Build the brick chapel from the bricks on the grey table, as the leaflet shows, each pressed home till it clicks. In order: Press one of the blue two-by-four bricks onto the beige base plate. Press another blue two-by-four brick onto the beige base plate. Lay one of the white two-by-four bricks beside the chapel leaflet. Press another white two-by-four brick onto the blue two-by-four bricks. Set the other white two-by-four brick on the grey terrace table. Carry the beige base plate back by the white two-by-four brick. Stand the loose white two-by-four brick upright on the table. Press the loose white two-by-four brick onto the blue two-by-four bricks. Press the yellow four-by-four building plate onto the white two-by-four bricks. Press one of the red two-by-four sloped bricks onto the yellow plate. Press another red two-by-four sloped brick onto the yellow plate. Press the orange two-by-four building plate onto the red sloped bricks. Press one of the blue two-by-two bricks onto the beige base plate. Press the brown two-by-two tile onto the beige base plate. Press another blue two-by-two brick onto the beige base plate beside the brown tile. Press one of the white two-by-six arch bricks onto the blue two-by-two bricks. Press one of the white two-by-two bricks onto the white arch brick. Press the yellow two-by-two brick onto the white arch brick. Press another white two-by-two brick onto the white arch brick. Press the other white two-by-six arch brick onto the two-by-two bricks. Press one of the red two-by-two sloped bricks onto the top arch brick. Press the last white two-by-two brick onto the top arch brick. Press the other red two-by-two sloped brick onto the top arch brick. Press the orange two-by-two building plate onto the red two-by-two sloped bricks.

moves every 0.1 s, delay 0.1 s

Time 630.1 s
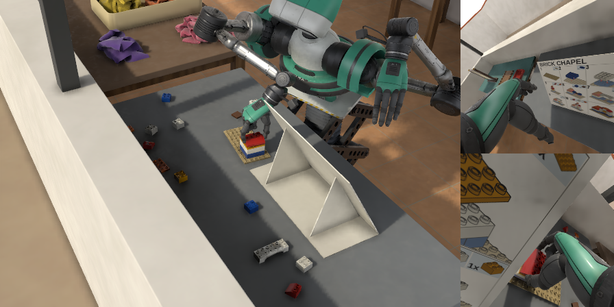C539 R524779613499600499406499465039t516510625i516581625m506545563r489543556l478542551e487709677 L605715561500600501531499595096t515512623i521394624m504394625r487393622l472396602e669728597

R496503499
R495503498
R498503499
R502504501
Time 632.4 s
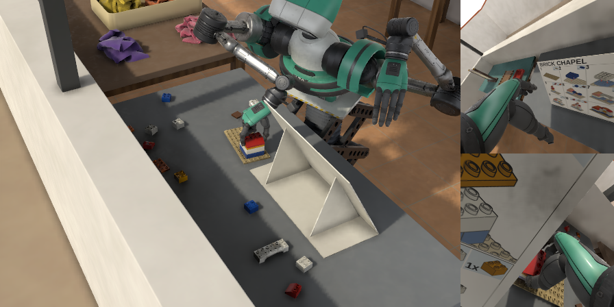C539 R523782613499600498406498466042t514508624i515584625m506545563r489543556l478542551e486710677 L605715561500600501531499595096t515512623i521394624m504394625r487393622l472396602e670727597

Rt500495500i500505500m500500502r500499501l500499501
Ri500506500m500499506r500499502
Ri500504500m500498507r500498506l501498505
Rt501500500m500499507r500499504l501499504
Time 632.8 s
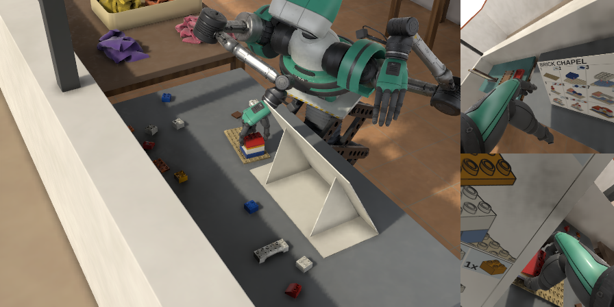C539 R523782613499600498406498465049t514503624i515590625m506544566r490542557l478541552e486710677 L605715561500600501531499595096t515512623i521394624m504394625r487393622l472396602e670727597

R500500500m500500506r501497504l501499506
R500497500r501498503
R500493500r500499503l500499504
R500492500m500500501r500500502l500500502
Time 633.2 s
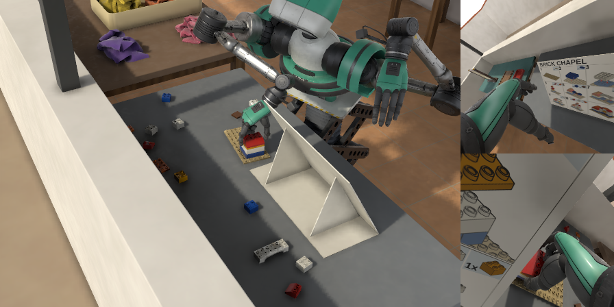C539 R523781613499600498406498465048t515503624i515590625m506543573r491539563l479540558e486710677 L605715561500600501531499595096t515512623i521394624m504394625r487393622l472396602e670727597

R500494500l500500501
R500497500r500501501
Rr500501501
Rr500501501
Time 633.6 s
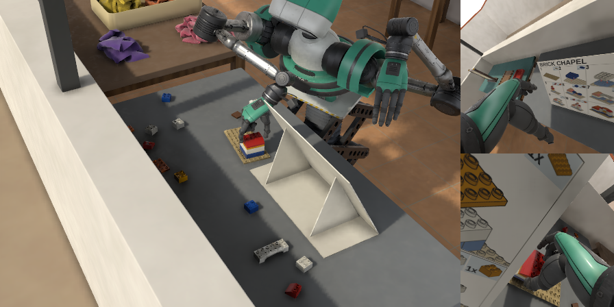C539 R523778613499600498406498466048t515503624i515590625m506543574r490539565l478539559e486709678 L605715561500600501531499595096t515512623i521394624m504394625r487393622l472396602e669727597

hold
Rr500500501
Rt500499500i500502500
Rt500494500i500507500
Rt500488500i500513499
Rt500486499i500513498
hold
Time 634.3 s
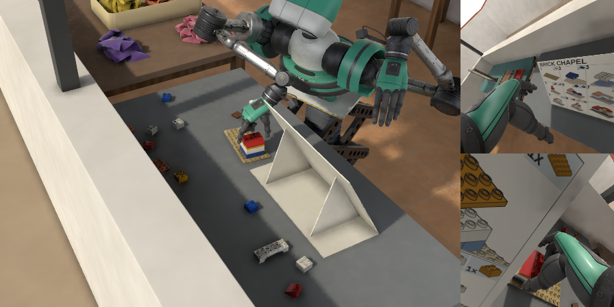C539 R523778613499600498406498465062t515495625i515600625m506543574r490540566l478539559e486709678 L605715561500600501531499595096t515512623i521394624m504394625r487393622l472396602e669727597

hold
hold
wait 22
R498492503500497500500
R494484507500492499500t500507501i500491502
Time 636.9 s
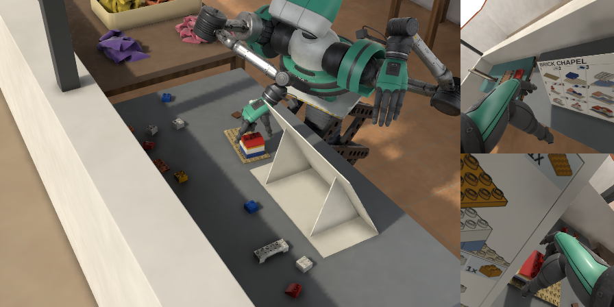C539 R523778613499600498406498465071t515488623i515605624m506543574r490540566l478539559e486709678 L605715561500600501531499595096t515512623i521394624m504394625r487393622l472396602e669727597

R485482513500485499500t500512501i500486502
R474487519500478499500t500514500i500483497
R460493521499476499500t500512495i500488492
R449499518499479499500t500512489i500489485
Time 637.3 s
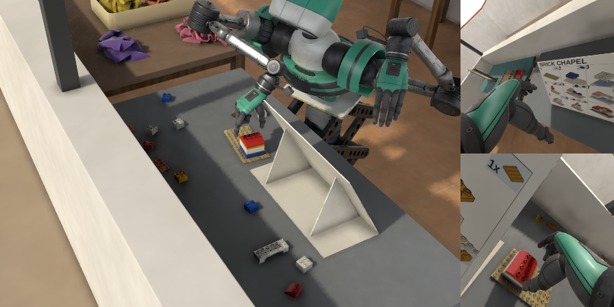C539 R518772618500600498415499448053t516499624i515591625m506543574r490540566l478539559e478707690 L605715560500600501531499595096t515512623i521394624m504394625r487393622l472396602e669728597

R443505508t500512484i501489486e479514551
R441509496501501500500t500510487i500496493e489510529
R442511484501510501500t500505492i500497496
R444512477501514501500t500500499i500502500
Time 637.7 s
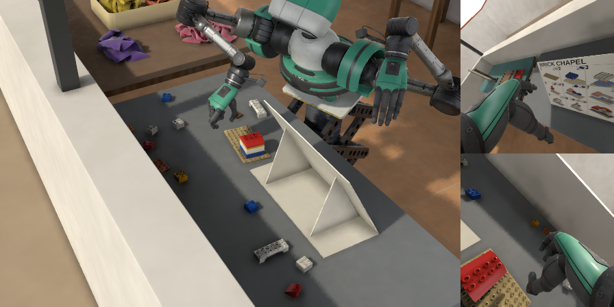C539 R495773621501600498425499434031t516515610i516577609m506543574r490540566l478539559e469712711 L605715561500600501531499595096t515512623i521394624m504394625r487393622l472396602e669728597

R446513474501513501500t500503501i501495498m500500499r500500499
R446512473501510501500t500502499i500499499m500500501r499500500
R446511472501504501500t500504499i500497499m500501500
R446510472500499501500t501511496i501491496m500500498r500501498l500500498
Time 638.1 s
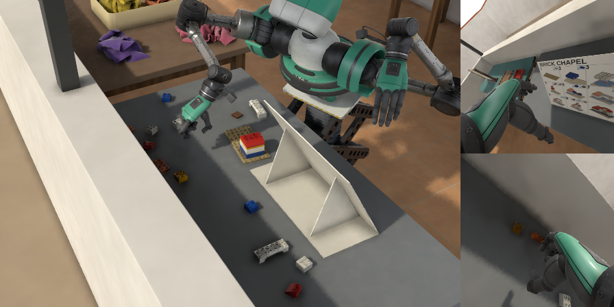C539 R473777611500600500415500447027t516518608i516575608m506543574r490540566l478539559e468716706 L605715561500600501531499595096t515512623i521394624m504394625r487393622l472396602e669728597

R451510475499497501500t500500499i500499500m500501500r500501500l501500500
R457511479499496500500i500502501m500500501r500500501e502510487
R469514485499497500500t500494501l500500501
R480516490
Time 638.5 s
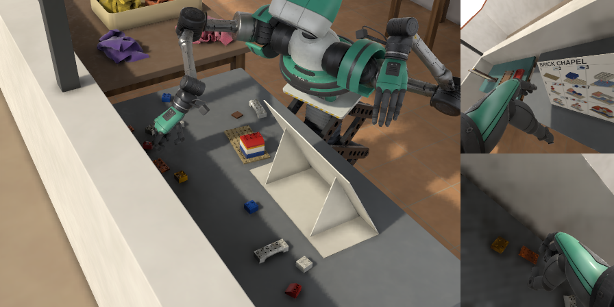C539 R452781601500600501417501445022t516521606i517573607m506544574r490540565l479539559e469721700 L605715561500600501531499595096t515512623i521394624m504394625r487393622l472396602e669728597

R491516494499499501500
R496510496
R499505499
R501502500
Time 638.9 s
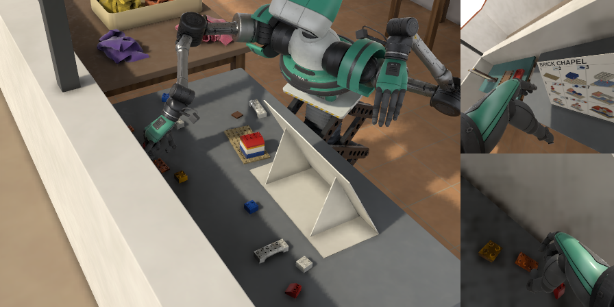C539 R446787598500600500418500443026t516518607i517575608m506544574r490540566l478539559e469724697 L605715560501600501531499595096t515512623i521394624m504394625r487393622l472396602e669728597

hold
hold
R500511500
R500522501
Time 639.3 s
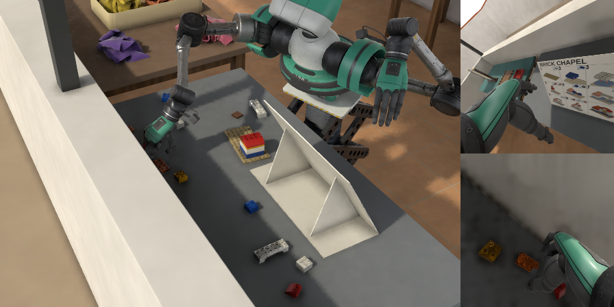C539 R446787598500600500418500443026t516518607i517575608m506544574r490540566l478539559e469724697 L605715561500600501531499595096t515512623i521394624m504394625r487393622l472396602e669728597

R500527501
R500523500
R501517500
R501511500
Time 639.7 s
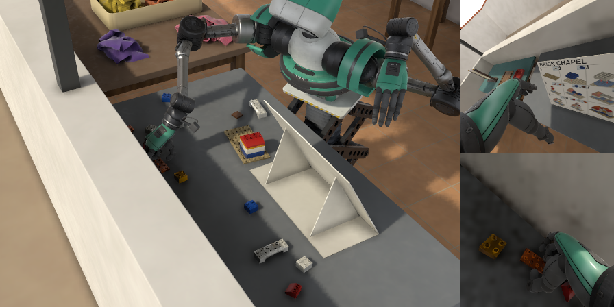C539 R446796598500600500418500443026t516518607i517575608m506544574r490540566l478539559e469728696 L605715561501600501531499595096t515512623i521394624m504394625r487393622l472396602e669728597

R500506500
R500504500
hold
R500504501501500499500
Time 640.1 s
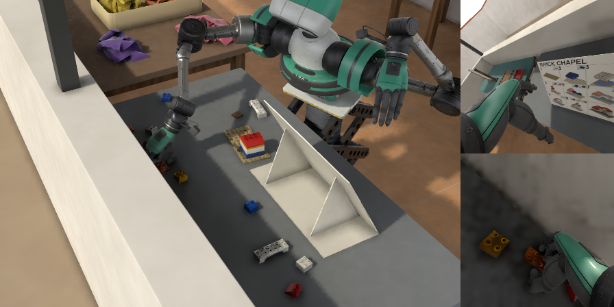C539 R446799598499600499418499443026t516518606i517575607m506544574r490540566l478539559e469729696 L605715561500600501531499595096t515512623i521394624m504394625r487393622l472396602e669728597

Ri499501501
hold
Ri499502501
R501503501
R500502501t500503500i500498501
Rt500505500i500496501
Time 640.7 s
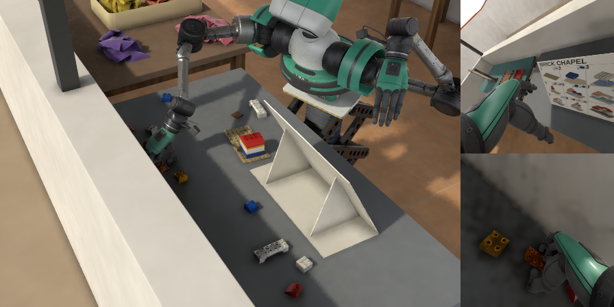C539 R446799598500600500418500443026t516518606i516575607m506544574r490540566l478539559e469729696 L605715561500600501531499595096t515512623i521394624m504394625r487393622l472396602e669728597

R500502500
Ri500495501
Ri500495500
Ri501495500
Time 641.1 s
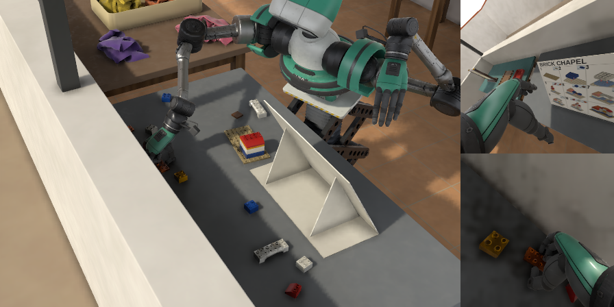C539 R446799598500600500418500443020t516523606i517571607m506544574r490540566l478539559e469729696 L605715561500600501531499595096t515512623i521394624m504394625r487393622l472396602e669728597

Rt501502500i501495500
Rt501503500i501496501
Rt500501499i500499500
Rt500506498i500495498m500500497r500500497l501500498
Rt500510496i501491495
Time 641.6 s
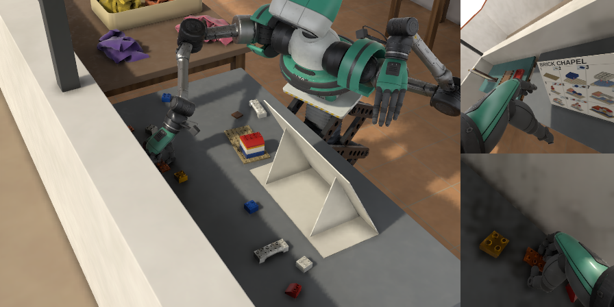C539 R446799598500600500418500443016t517524607i518567608m506544574r490540566l478539559e469729696 L605715561500600501531499595096t515512623i521394624m504394625r487393622l472396602e669728597

Rt501511497i502490496m500500497l501501497
Rt501512496i502488495m500500497r500500497
Rm500500497l501500498
Rm500500497r500500497l500500498
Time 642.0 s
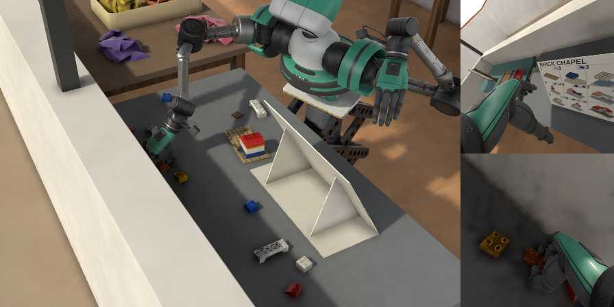C539 R446799598500600500418500443016t517525606i517567607m506544570r490540562l479540556e469729696 L605715561500600501531499595096t515512623i521394624m504394625r487393622l472396602e669728597

Rm500500497r500500497l500500498
hold
R500501501m500500497r500501497l500501498
R501497501500499500500
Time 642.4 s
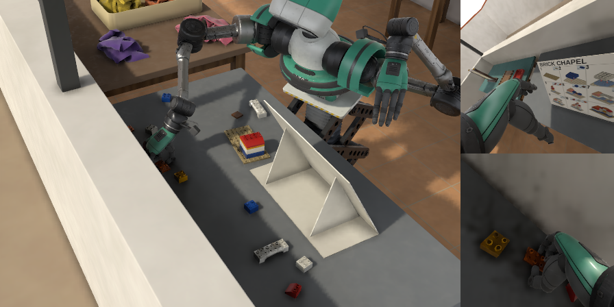C539 R446799598500600500418500443016t517525606i517567607m506544567r490540560l478540554e469729696 L605715561500600501531499595096t515512623i521394624m504394625r487393622l472396602e669728597

R503491501500498500500m500500497r500501498l500501498
R509482501500495500500
R518476503500491500500m500501498r500501499l500501498
R530473506500485500500
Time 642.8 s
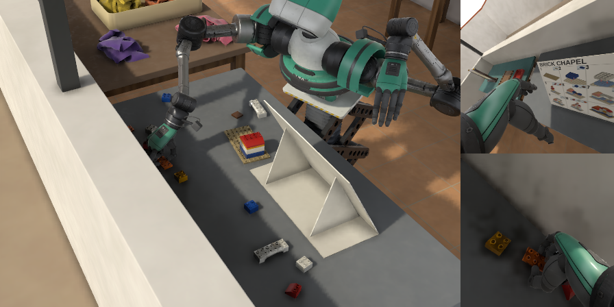C539 R449794599500600500421500439016t517525607i517567607m506544564r490541557l478541552e469727697 L605715561501600501531499595096t515512623i521394624m504394625r487393622l472396602e669728597

R542475510500480500500
R552478512500475499500r500501499e496486523
R558481514500472499500e497487522
R560484516500471499500
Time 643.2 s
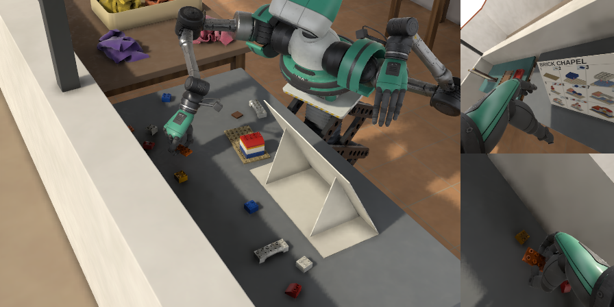C539 R467784603500600500442500418016t517525607i517567607m506545563r490542556l478542551e467722705 L605715561500600501531499595096t515512623i521394624m504394625r487393622l472396602e669728597

R561485517500469500500
R560484516500468500500
R560484515501467499500
R561486514501468499500
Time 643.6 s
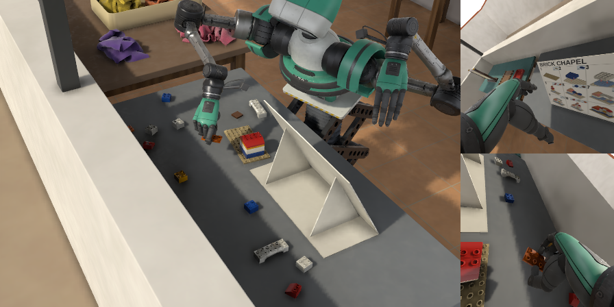C539 R491777610499600500482499402016t517525607i517567607m506545563r490542556l478542551e466719713 L605715561500600501531499595096t515512623i521394624m504394625r487393622l472396602e670727597

R561488513500469499500e502496496
R556493511500472499500e502496493
R547497509500476499500e502499490
R533505506501483499500e501502490
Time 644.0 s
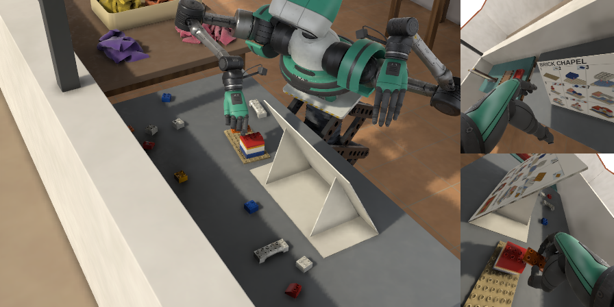C539 R514772615499600499523500403016t517525607i517567607m506545563r490542556l478542551e466717712 L605715561500600501531499595096t515512623i521394624m504394625r487393622l472396602e669727597

R520510504501489499500
R509511502500495499500
R504508501500498499500
hold
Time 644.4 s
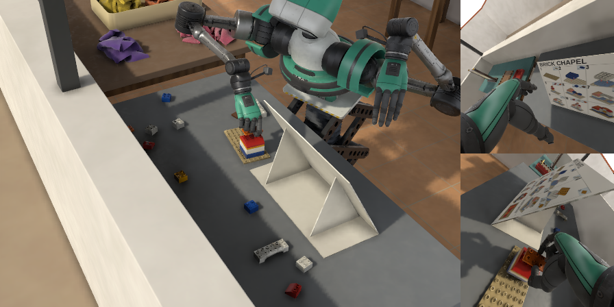C539 R522776616499600500536500407016t517525607i517567607m506545563r490542556l478542551e467719709 L605715560501600501531499595096t515512623i521394624m504394625r487393622l472396602e669728597

hold
hold
R499508500499502500500
R499514500498503500500
R499513500
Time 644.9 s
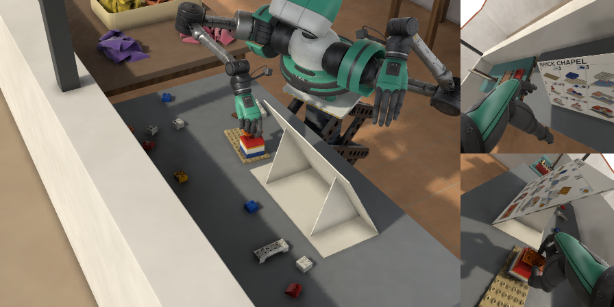C539 R522777616500600500535500406016t517525607i517567607m506545563r490542556l478542551e467719709 L605715561500600501531499595096t515512623i521394624m504394625r487393622l472396602e669728597

R500508500
R501504498
R502503498
R502502500
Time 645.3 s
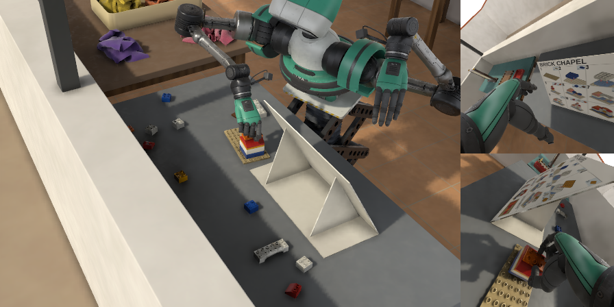C539 R522780616500600498534498406016t517525607i517567607m506545563r490542556l478542551e466721709 L605715561500600501531499595096t515512623i521394624m504394625r487393622l472396602e669728597

R502502503
R499503504
R496503503
R496503499
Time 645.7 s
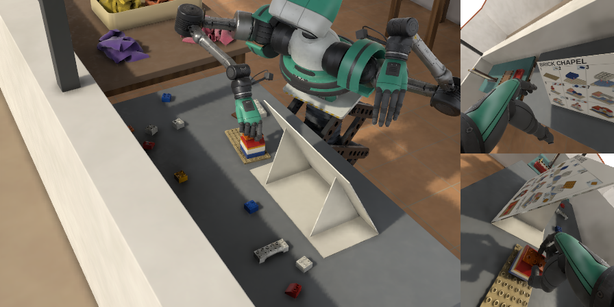C539 R522780616500600498534498406016t517525607i517567607m506545563r490542556l478542551e466721709 L605715560500600501531499595096t515512623i521394624m504394625r487393622l472396602e669728597

R498503496
R502503496
R505503499
R503503501
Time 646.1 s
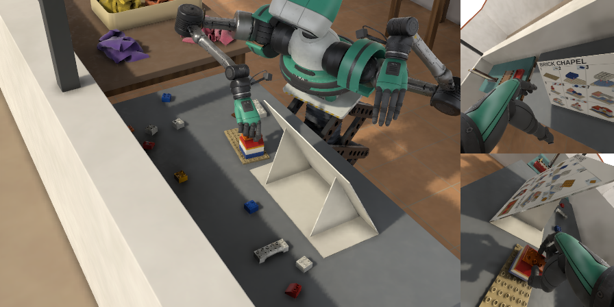C539 R522780615500600498534498406016t517525607i517567607m506545563r490542556l478542551e466721709 L605715561500600501531499595096t515512623i521394624m504394625r487393622l472396602e669728597

R500503503
R498503503
hold
R499503501
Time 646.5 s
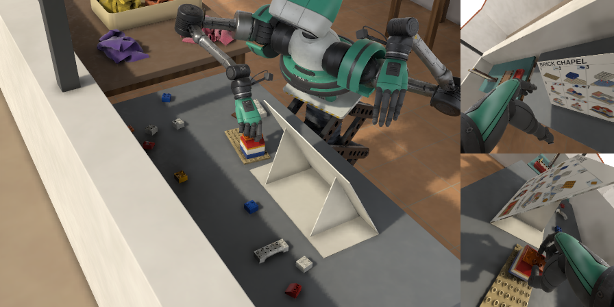C539 R522780616500600498534498406016t517525607i517567607m506545563r490542556l478542551e466721709 L605715561500600501531499595096t515512623i521394624m504394625r487393622l472396602e669728597

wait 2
R499502500
R499501501
R499501502
R499501502
R498501500
